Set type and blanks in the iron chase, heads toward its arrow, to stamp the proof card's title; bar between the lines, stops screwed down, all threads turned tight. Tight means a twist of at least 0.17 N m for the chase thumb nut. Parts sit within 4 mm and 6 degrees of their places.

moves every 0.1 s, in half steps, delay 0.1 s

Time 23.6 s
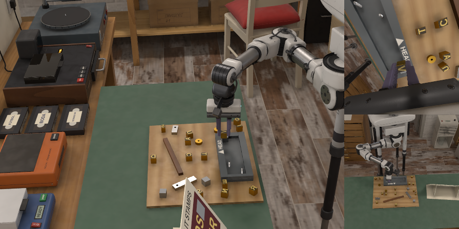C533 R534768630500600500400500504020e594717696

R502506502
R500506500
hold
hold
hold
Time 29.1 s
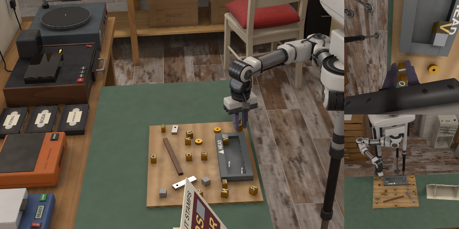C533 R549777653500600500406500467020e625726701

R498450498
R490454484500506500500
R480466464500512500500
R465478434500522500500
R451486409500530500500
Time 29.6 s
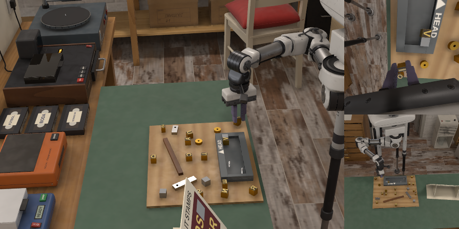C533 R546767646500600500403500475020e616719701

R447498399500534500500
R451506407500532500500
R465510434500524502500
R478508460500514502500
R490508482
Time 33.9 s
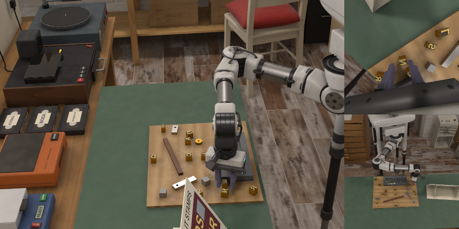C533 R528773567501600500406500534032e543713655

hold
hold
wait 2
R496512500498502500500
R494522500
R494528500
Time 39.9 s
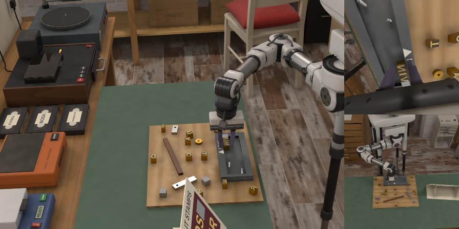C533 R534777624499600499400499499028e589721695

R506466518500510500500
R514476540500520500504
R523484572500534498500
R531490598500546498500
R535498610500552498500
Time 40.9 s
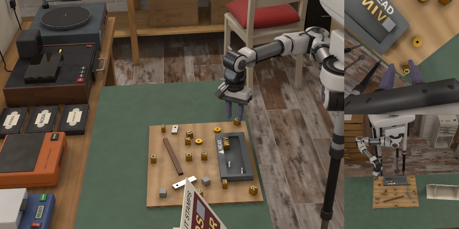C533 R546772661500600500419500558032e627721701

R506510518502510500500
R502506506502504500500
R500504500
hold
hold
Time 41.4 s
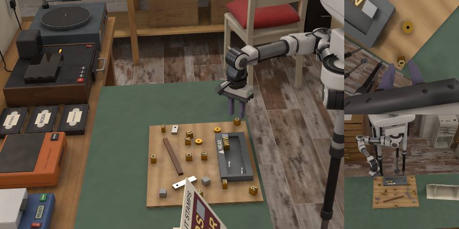C533 R548773665500600500422500563032e629721701

hold
R500512500500498500500
R500524500500498502500
R502530500
R502526500
R500518498
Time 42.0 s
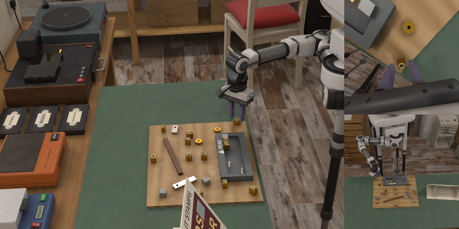C533 R548778665499600500422499562032e630724701

R500512500
hold
hold
hold
R500500500500500500468
hold
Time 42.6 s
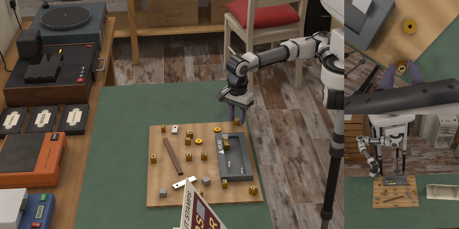C533 R548780665499600500422499562032e630725700

hold
hold
hold
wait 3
R500488500
R500474500
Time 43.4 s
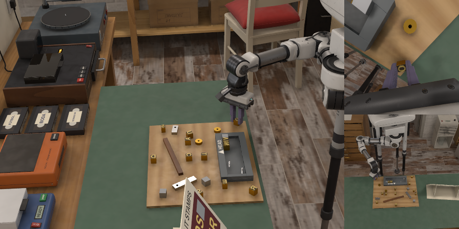C533 R548779665499600500422499562020e630724700

R498458500
R498450496500498500500
R494452480500490500500
R489462454500480498500
R477476418500466498500
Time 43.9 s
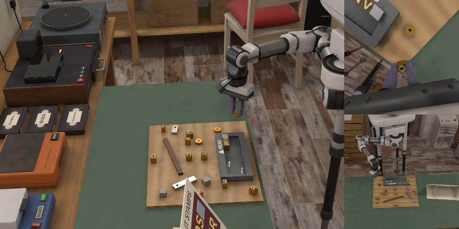C533 R546768658500600500416500555020e626718701

R469486390500454500500
R465496376500448500500
R465502374500448500500
R467506378500450500500e372506471
R469508388498452500500e384506465
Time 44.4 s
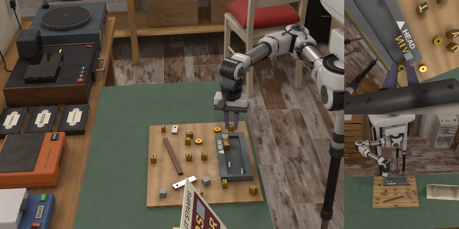C533 R537768628500600501401500513020e597716697

R477508418498464500500e416504469
R487504452498478500500e450500477
R494504480e480508492
R498504494e494506498
R500506500
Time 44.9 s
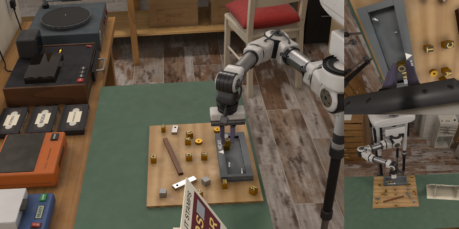C533 R534769618500600500400500499020e584717693

hold
R500502500
hold
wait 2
R500510502
R500522502
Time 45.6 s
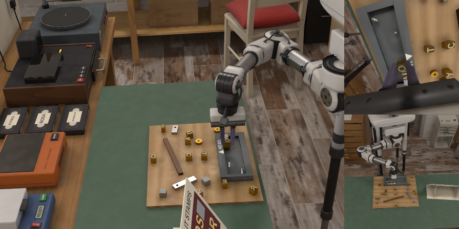C533 R534770618500600500400500499020e584718693

R500528502
R500528500
R498522502
R498514504
R498506504
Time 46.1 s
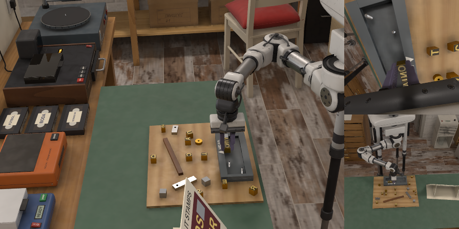C533 R534776619500600500400500499020e585721693

R498502502500500500510
R498502500500500500508
hold
hold
hold
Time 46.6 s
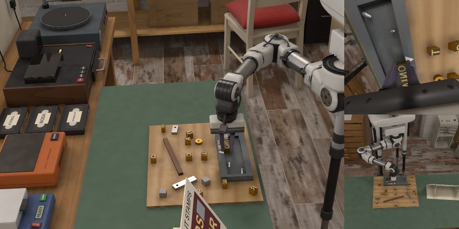C533 R534777619500600500400500499028e585721693

hold
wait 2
R500482500
R498466502500502500500
R484464512500512500500
R466476526500528500504
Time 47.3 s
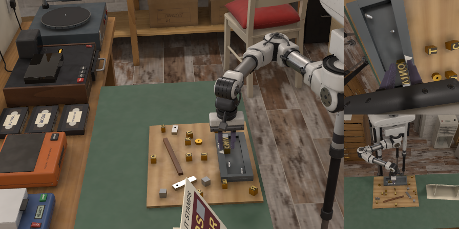C533 R533773619500600500400500500028e585718693

R437488545500548500500
R415494561500566500500
R403496569500574500500
R401498571502576500500
R401500569502578500500
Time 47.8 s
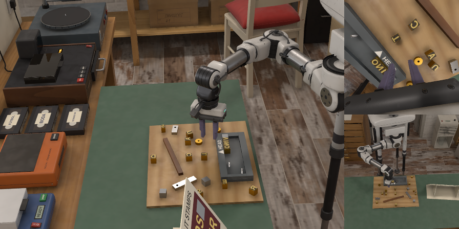C533 R515770633500600499413501549032e582716691

R401502569502578500500
R401506569502576502500
R401508571502576502500
R405510569502574502500
R413512561502568502500
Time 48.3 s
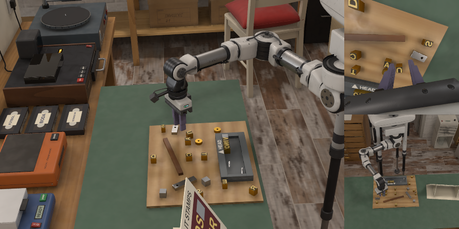C533 R488771653501600499469501595032e571715685

R435512545502550502500
R460510528502530500500
R482508512502514500500
R494508502
R500506500500500502500
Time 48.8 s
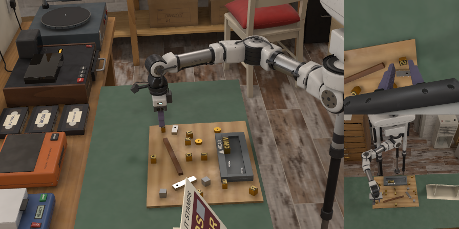C533 R478773660501600500494500600032e565716680

R502504500
R500502500
hold
hold
hold
R502510504e500516502
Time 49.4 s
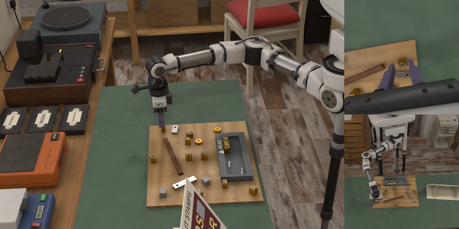C533 R478774660500600500494500600032e565717681

R502522506e504518508
R502528506
R500524502
R500518500
R500510500
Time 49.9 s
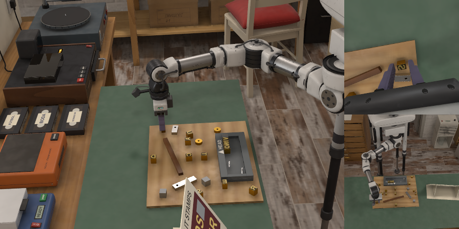C533 R478779661500600500494500600032e565720681

R500504500
hold
R500500500500500502468
R500500500
hold
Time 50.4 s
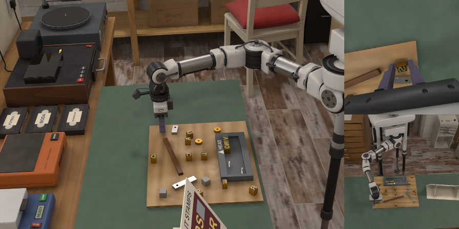C533 R478780661499600500494500600021e566721682

hold
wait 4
R500488500
R500474500
R500458500
R504450498
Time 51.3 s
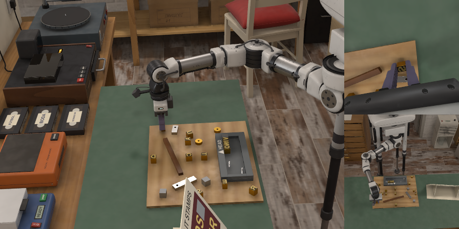C533 R478776661499600500494500600020e566718681

R516454486500488498500
R534464472500472498500
R563478449500450500500
R585486431498434500500
R597492421498426498500
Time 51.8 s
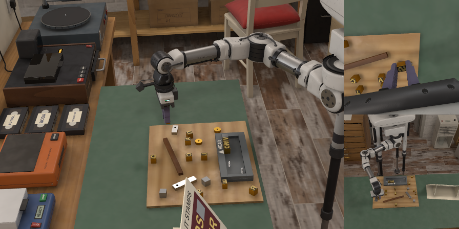C533 R488767653499600500469499595020e573714686

R599496419500424498500
R599498419500424498500
R599498419498422498500e528510516
R599500419498422498500e518514510
R599504419500424498500
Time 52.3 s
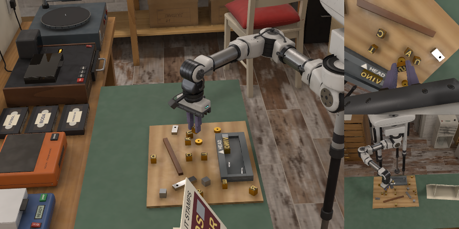C533 R513767632499600500416499555020e581715691

R597506421500426498500
R589508427498432498500
R565508447498450498500
R538508466498468498500
R516508484
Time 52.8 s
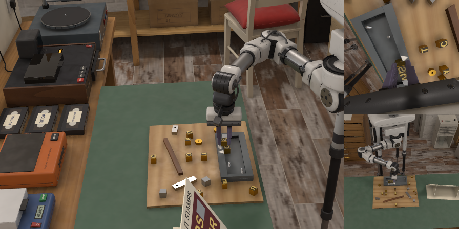C533 R533768615500600500400500503020e580717691

R506506494
R500504500500500500500
hold
hold
hold
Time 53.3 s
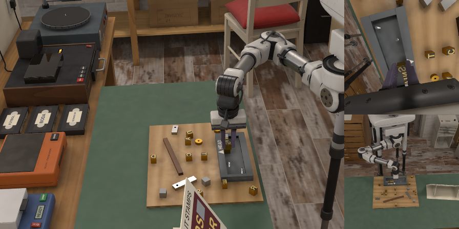C533 R535770614500600500400500499020e580717691

R498512500
R498522500
R498530500500500502500
R500530500
R498522502
R498512506
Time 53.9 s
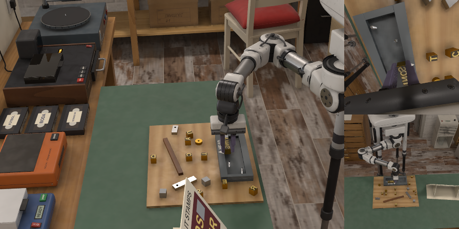C533 R534776614499600500400499499020e580720691

R498506504
R498504502500500500510
R498502500500500500508
hold
hold
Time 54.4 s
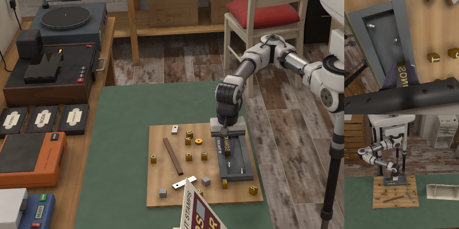C533 R534777615500600500400500499024e581721691

hold
hold
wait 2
R500482500
R498466498
R490466486500494500500
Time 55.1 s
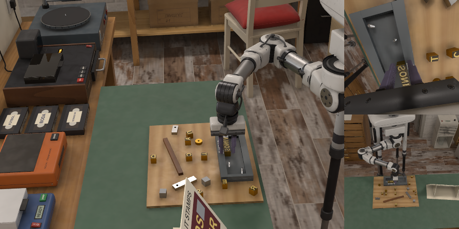C533 R534774615499600500400499499028e581719691

R480476470500484500504
R465486444500472500500
R455492423500464500500
R449500411500460500500e409504431
R447504411500458500500e415506427
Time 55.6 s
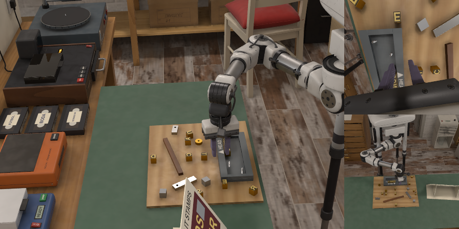C533 R524770600500600500403500475032e564717680

R449510415500458500500e423510425
R453512423500462500500
R467512444500472500500
R480510466500484500500
R490508486
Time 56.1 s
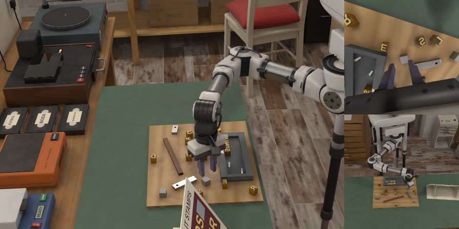C533 R514772583501600500414501449032e550719665

R496506496
R500506502
hold
hold
hold
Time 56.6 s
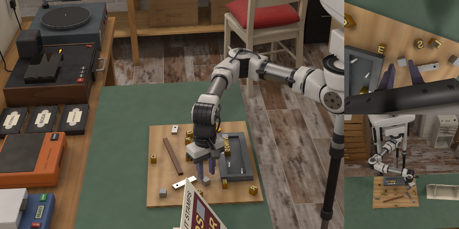C533 R514774583500600500414500448032e549719665

hold
R498510500500498500500
R498522500500498502500
R500528500
R500524500
R500518500
R500512500
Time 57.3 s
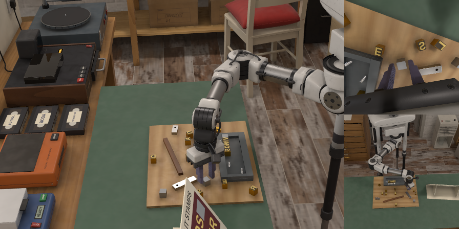C533 R514779583499600500415500448032e549722665

hold
hold
R500500500500500500468
hold
hold
hold
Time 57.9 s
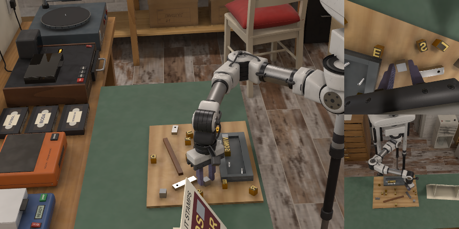C533 R514780583500600500415500448024e549722665

hold
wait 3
R500486498
R500472498
R500458500
R502450504500502500500
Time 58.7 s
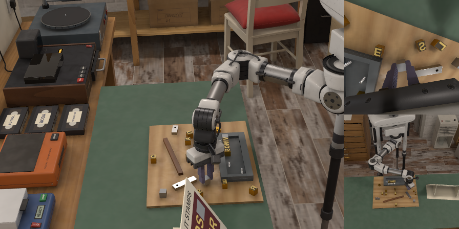C533 R514776583499600500415500448020e549720665

R512454518500510500500
R528464538500520500500
R549478569500536498500
R565486591500550498500
R573498599500556498500
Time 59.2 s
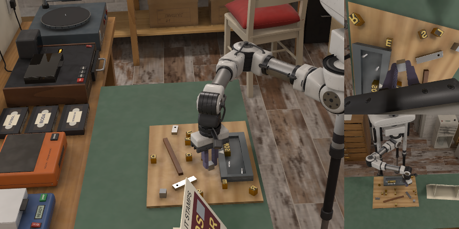C533 R521767593500600500407500464020e560715676

R569506593500554500500
R551510569500540498500e577512557
R532508542500524498500
R514508518
R506508506
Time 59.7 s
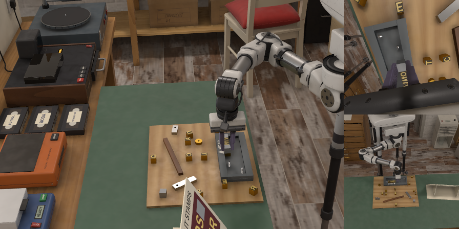C533 R534769610500600500400500499020e577717689

R500506500
hold
hold
R500500500
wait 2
R500510500
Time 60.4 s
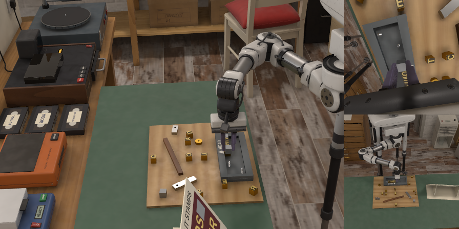C533 R534770610500600500400500499020e577717689

R500520500500502502500
R500528500
R500528502
R498522502
R498514504
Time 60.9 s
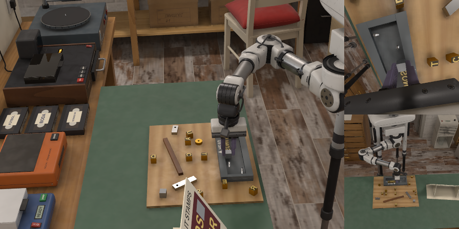C533 R534776611500600500400500500020e577720689

R498506504
R498502502500500500510
R498502502500500500507
hold
hold
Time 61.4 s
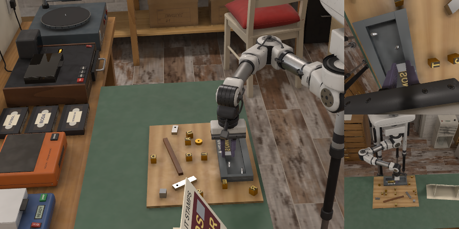C533 R534777611500600499400500499031e578721689

hold
hold
hold
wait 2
R500482498
R496466500500502500500
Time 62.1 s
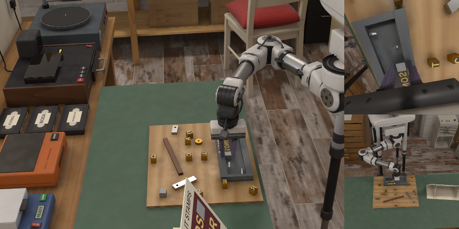C533 R534776611500600500400500499027e578720689

R478464502500516500500
R452476503500534500504
R414486503500562500500
R382492507500584500500
R368498509500594500500
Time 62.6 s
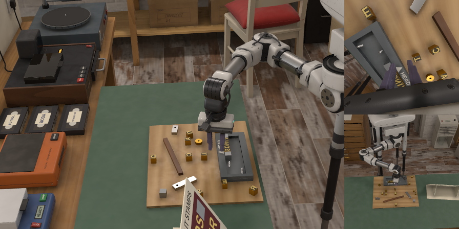C533 R518770612500600500408500538029e570716685

R364500508500596500500
R364504506502598500500e435504443
R366508507502598500500e433504435
R370512507502594502500e435504431
R380512507502586502500
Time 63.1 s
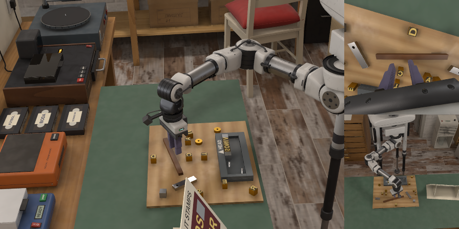C533 R483771614501600500468501595031e553715669

R412512505502564502500
R446512503502540502500
R476508502
R492508502500506502500
hold
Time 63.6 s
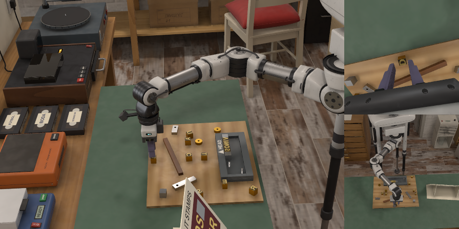C533 R470773615501600500500500600031e547716661

R500504500
hold
hold
hold
R500512502500498502500
R502522504
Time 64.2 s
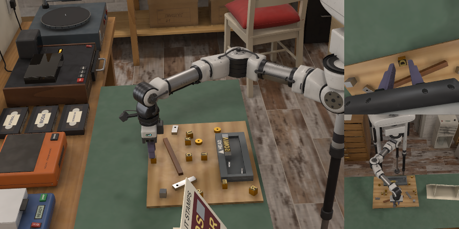C533 R470775615500600500500500600031e547717661

R502528504498498500500
R500526502
R500520500
R500512500
hold
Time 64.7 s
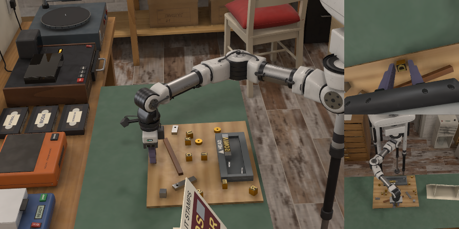C533 R471780616500600499499501600031e547720662

hold
R500500500500500500469
hold
hold
hold
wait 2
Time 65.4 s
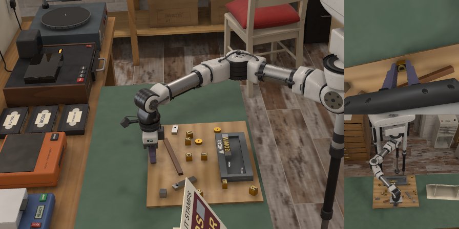C533 R471780616500600499499501600020e547720662

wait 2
R500488500
R500472500
R500456500
R504450500500498500500
R520454506500488500500
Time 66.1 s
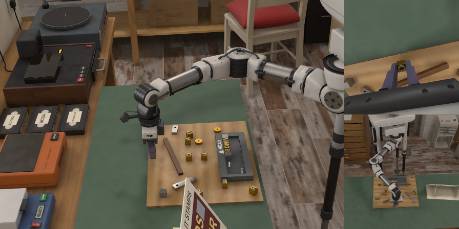C533 R471773616500600499499501600020e548716662

R544464512500472500500
R580476525500450500500
R610484533500432500500
R626492537500422498500
R628496535500420498500e587512577
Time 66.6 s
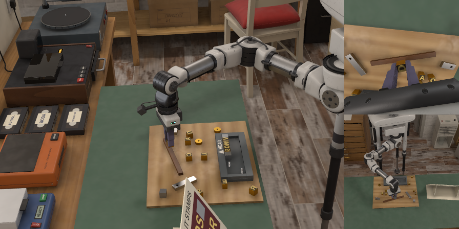C533 R492767622499600500455500589020e562713678

R628500535500420498500e593512571
R628500537500420498500e599510565
R628500537500420498500e601510557
R628502535500420498500e605516551
R622506535500424498500e610520545
